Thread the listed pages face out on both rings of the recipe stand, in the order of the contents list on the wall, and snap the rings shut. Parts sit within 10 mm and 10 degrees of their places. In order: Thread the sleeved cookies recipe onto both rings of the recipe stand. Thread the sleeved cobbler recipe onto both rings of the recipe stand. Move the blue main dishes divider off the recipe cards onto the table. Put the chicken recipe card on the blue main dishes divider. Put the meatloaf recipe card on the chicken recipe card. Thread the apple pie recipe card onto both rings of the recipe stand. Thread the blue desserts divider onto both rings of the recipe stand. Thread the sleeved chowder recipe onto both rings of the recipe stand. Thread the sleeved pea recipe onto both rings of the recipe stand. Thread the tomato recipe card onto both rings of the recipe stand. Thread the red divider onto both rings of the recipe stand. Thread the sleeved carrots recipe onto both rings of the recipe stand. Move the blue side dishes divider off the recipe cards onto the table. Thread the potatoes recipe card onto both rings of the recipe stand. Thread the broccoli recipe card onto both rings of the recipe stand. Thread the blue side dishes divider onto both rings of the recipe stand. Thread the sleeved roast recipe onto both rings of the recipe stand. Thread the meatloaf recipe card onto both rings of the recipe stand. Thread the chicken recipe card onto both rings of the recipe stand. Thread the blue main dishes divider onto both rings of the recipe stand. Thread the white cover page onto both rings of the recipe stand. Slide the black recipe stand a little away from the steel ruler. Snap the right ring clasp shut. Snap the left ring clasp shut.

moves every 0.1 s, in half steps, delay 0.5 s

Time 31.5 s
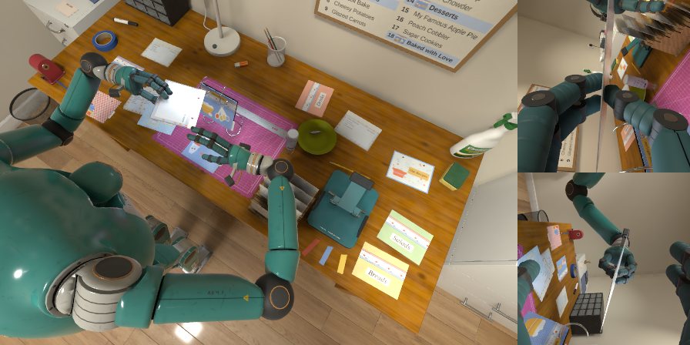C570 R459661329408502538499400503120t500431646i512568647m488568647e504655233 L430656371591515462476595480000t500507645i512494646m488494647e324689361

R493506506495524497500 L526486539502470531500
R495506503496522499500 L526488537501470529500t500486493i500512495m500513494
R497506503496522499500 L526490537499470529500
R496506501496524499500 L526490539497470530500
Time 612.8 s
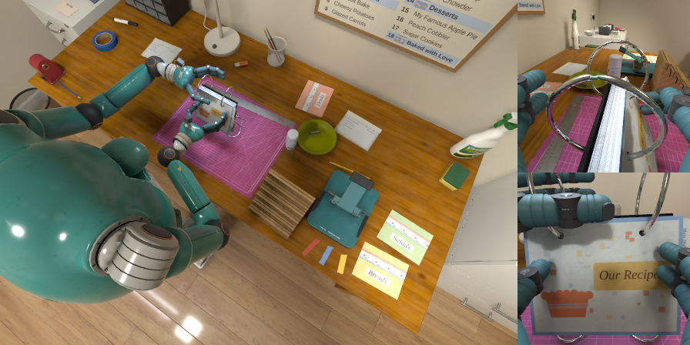C570 R454701384552515584585498448100t500441646i512558647m488558646e461707272 L457687400592505462462502407105t500562645i512440646m488440646e346692375

R501486473500494500500 L474500511
R501482465500490500500 L457498517
R500480459500488500500 L439494520
R500476452500488500500e537492458 L420484519
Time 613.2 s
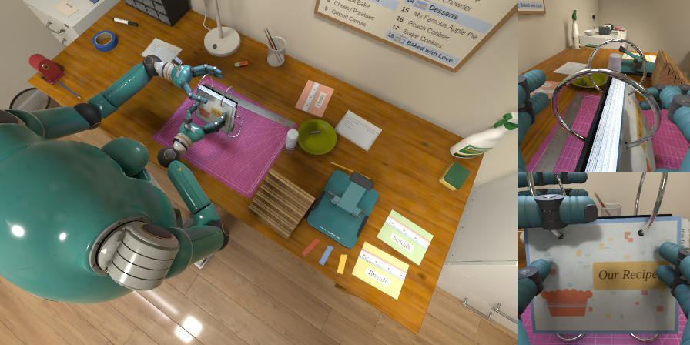C570 R454701383551515585586498448100t500441646i512558647m488558646e461707271 L455687401592505462462502407105t500562645i512440646m488440646e344692375

R500474451500488500500e540490457 L411472508
R501476454500488500500 L415454491
R502482460500490500500 L428450477
R502482467502492500500 L449458478
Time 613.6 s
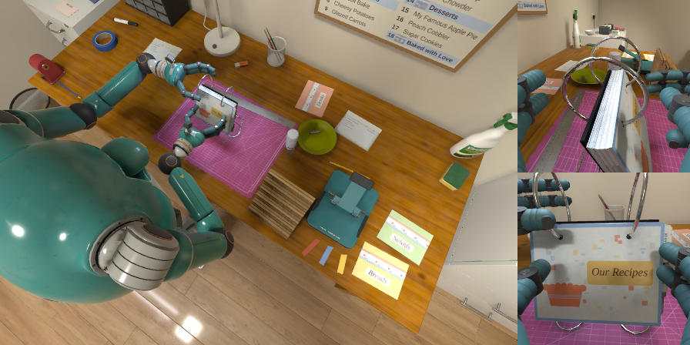C570 R454697377546515587589498454100t500441646i512558647m488558646e465707266 L447686404592505462462502407105t500562645i512440646m488440646e340692375

R502486475502494500500 L469474485
R502492485500496500500 L488488493
R502494491500496500500
hold
